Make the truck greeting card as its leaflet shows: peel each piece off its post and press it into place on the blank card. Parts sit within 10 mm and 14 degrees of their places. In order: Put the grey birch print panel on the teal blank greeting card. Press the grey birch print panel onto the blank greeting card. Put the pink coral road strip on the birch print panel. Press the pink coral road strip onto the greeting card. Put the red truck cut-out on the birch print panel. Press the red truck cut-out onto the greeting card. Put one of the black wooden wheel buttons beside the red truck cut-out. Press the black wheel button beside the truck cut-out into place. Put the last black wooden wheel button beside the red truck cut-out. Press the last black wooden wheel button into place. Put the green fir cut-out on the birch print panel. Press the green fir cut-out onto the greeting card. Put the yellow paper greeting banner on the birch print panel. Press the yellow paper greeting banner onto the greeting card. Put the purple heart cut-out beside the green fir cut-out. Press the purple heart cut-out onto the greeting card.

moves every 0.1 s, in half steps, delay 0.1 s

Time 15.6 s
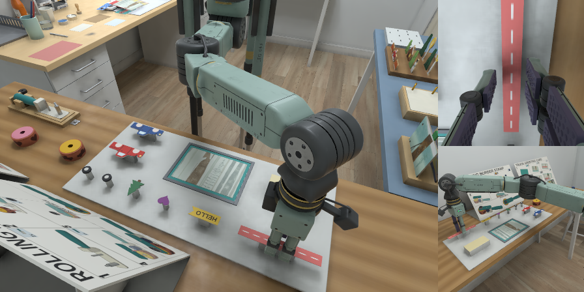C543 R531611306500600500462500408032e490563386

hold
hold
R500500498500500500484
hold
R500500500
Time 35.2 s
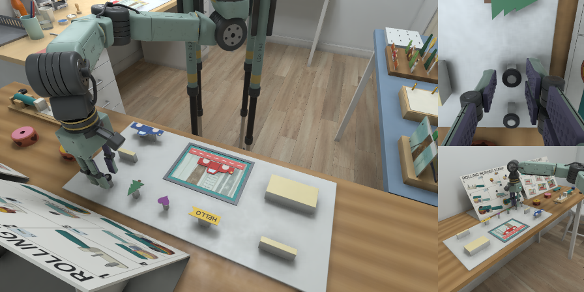C543 R437611345500600500462500408029e428561434

hold
hold
hold
R500494500500500500496
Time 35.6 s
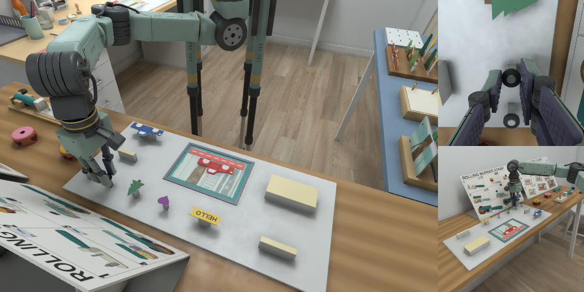C543 R438611345500600500462500408020e428561434

R502484500498500500500
R508468504494500502500
R520456511488500502500
R551462523482500500500e483492542
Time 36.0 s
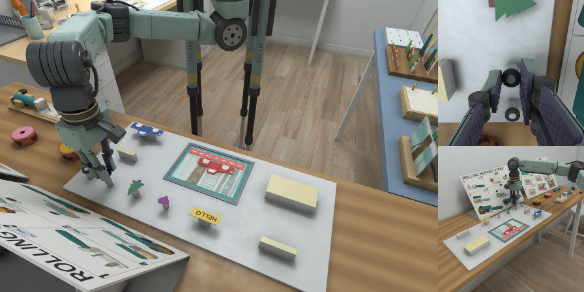C543 R439606346499600497462497408020e428559436

R577478532478500501500e479500551
R589496538476500503500e479506553
R595506540474500503500
R593512538476500501500
